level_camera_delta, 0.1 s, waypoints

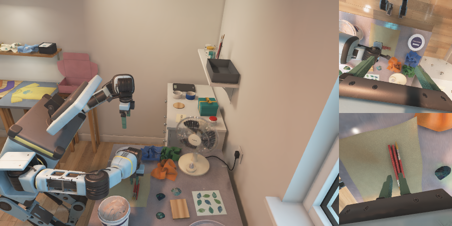R -139 1071 984, 0 100 0, 100 0 -3, 18. L -190 722 1098, 0 100 0, 3 0 100, 110. Base. Camera 1129, 3 52 86, 100 -6 0

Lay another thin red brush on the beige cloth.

R500480490499500500506 L500499500500500500500 B500500500
